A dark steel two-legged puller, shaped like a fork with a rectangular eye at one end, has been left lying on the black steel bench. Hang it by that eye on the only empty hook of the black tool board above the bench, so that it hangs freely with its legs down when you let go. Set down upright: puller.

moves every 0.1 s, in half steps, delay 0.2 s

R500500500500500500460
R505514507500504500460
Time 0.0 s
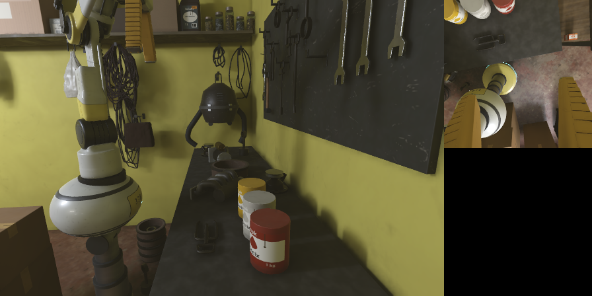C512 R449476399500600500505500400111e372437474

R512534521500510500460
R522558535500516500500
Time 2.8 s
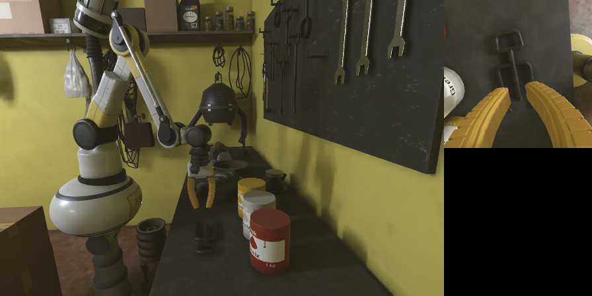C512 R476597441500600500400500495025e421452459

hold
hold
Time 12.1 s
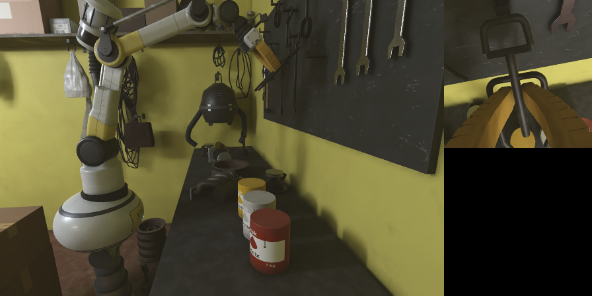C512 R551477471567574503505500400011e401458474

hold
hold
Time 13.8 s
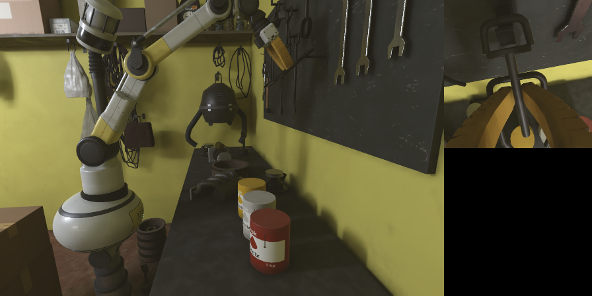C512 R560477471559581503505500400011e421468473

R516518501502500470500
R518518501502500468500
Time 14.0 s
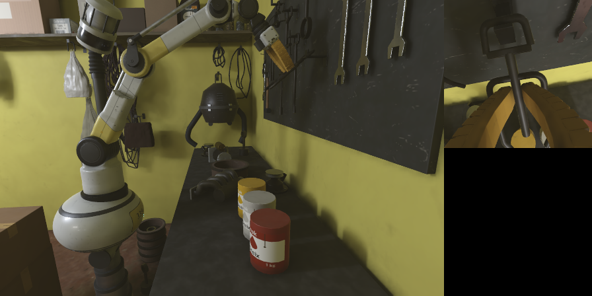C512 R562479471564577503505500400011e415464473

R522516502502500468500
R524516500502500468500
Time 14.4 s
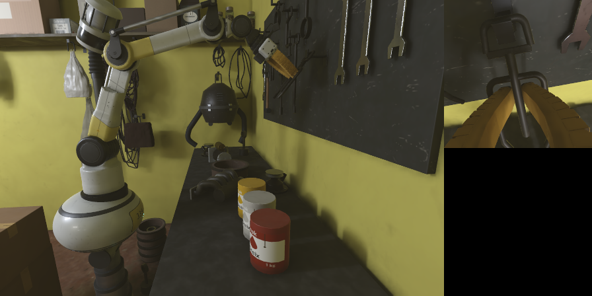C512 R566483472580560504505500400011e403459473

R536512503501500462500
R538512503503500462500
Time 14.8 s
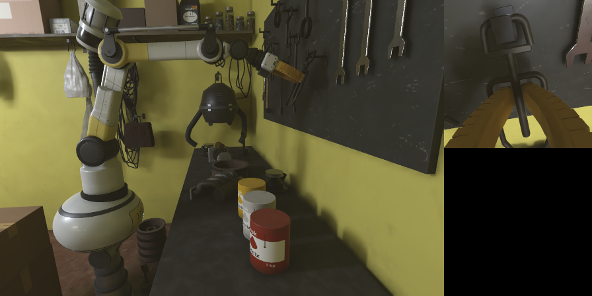C512 R574487472594535505505500400011e402459474

R532508502502500470500
R525508499500500478500
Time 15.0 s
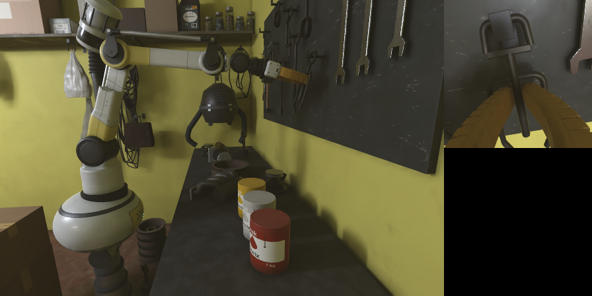C512 R578488473598521505505500400011e406460473

R514506499501500486500
R506504499
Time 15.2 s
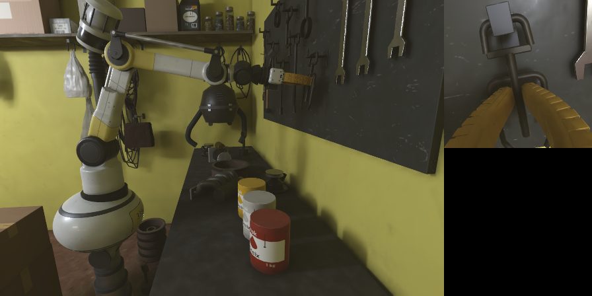C512 R582489473599511505505500400011e409461473

R502502500500500498500
hold
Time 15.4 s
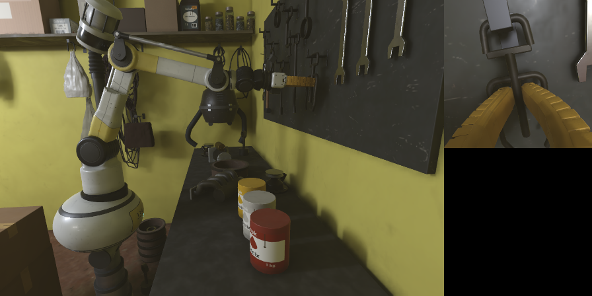C512 R583489473600506505505500400011e410462473

hold
hold
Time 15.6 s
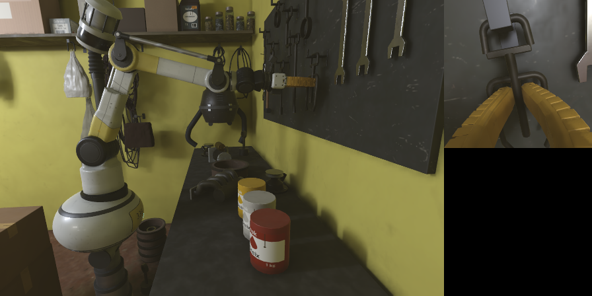C512 R583489472600506504504500400011e411462473

R500502500500500502517
hold
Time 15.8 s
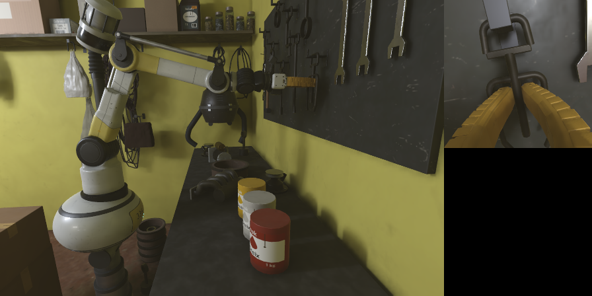C512 R583489472600506504504500400011e411462473

hold
hold
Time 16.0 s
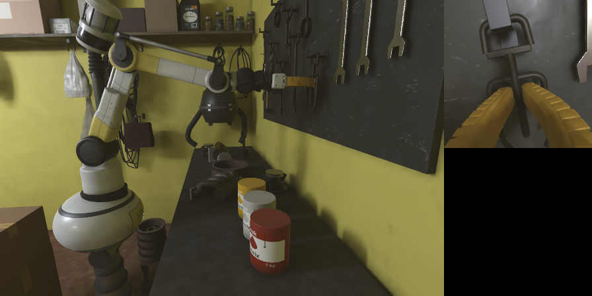C512 R583489472600506504504500400011e411462473

hold
hold
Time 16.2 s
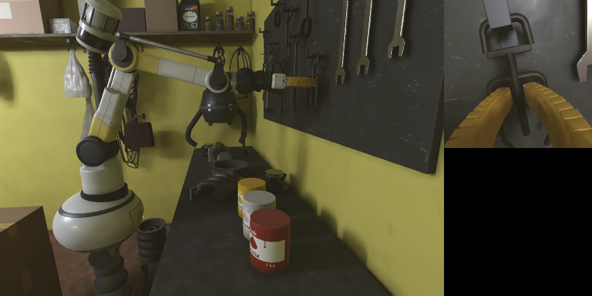C512 R584490473600506504504500400025e411462473

R498500500
R486500499
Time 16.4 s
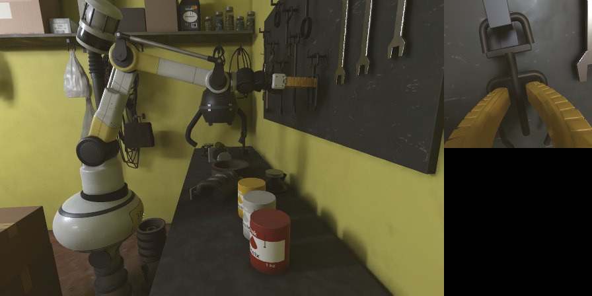C512 R583490473600506504504500400025e411462473

R468498498
R446498496
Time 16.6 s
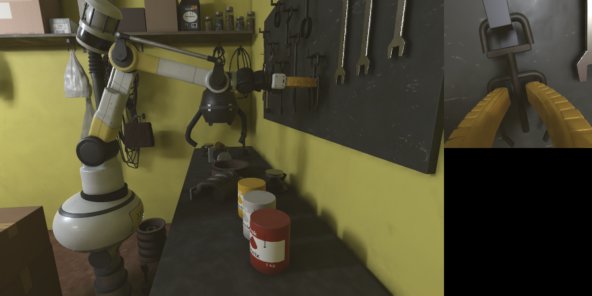C512 R583490472600506504504500400025e409462473

R428500495500500500540
R411500496500500500540
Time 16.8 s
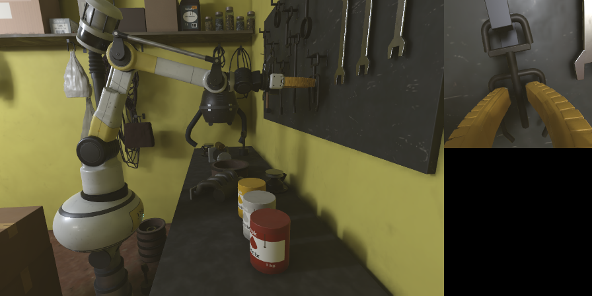C512 R579490472600506504504500400025e405460473

R403500494500498500540
R405500495500498500540
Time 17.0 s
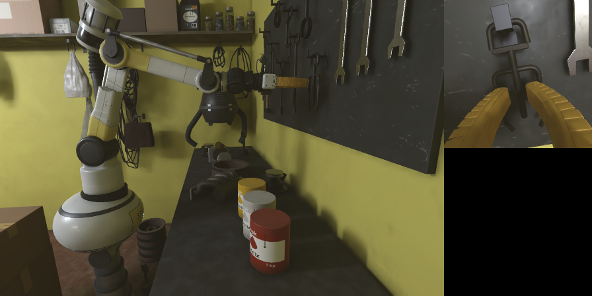C512 R570490472600506504504500400025e396457474

R420500495500500502540
R440500497500500502540
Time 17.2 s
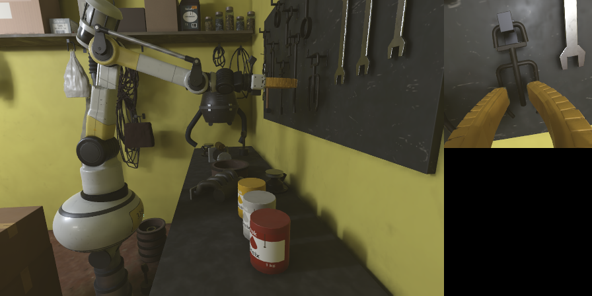C512 R559490471600506505505500400051e387455474

R460500499500500500540
R482500499500500500522
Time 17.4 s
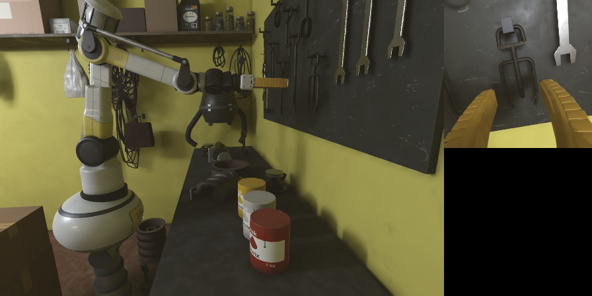C512 R551490471600507505505500400076e380454474

hold
hold
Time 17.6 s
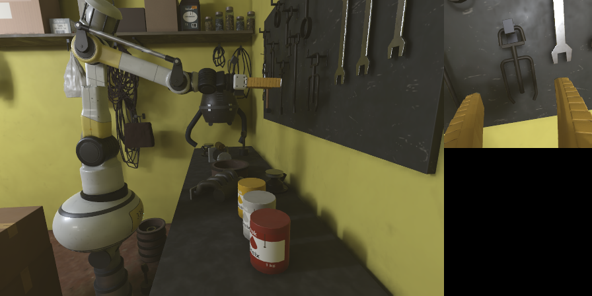C512 R547490471600506505505500400110e377454474

R500500500
hold
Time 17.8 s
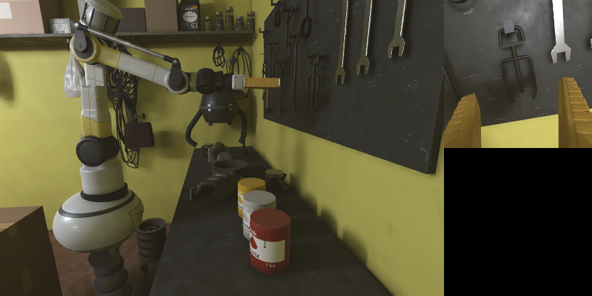C512 R547490471600507505505500400110e377454474

hold
hold
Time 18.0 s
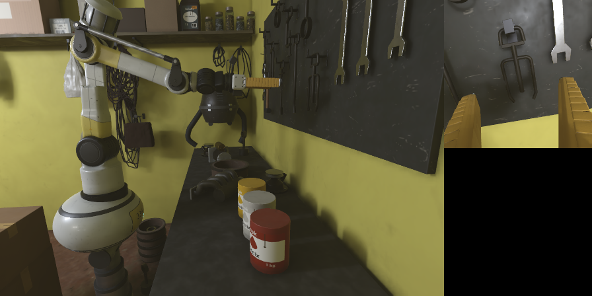C512 R547490471600507505505500400110e377454474

hold
hold
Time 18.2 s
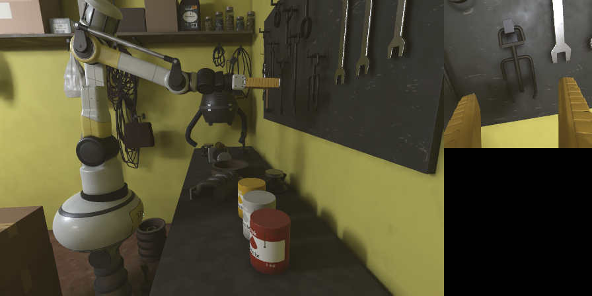C512 R547490471600507505505500400110e377454474

hold
hold
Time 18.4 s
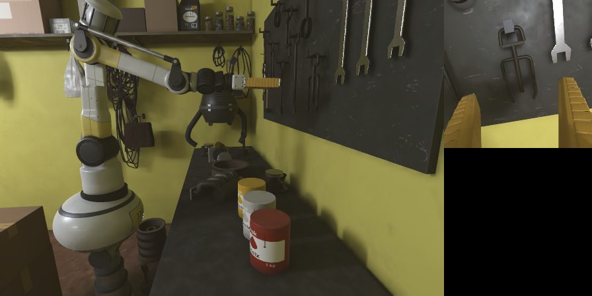C512 R547490471600507505505500400110e377454474

hold
hold
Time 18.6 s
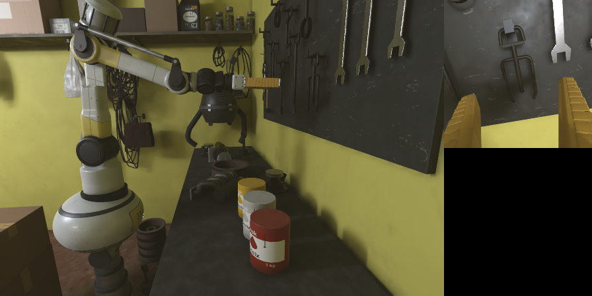C512 R547490471600507505505500400110e377454474

done
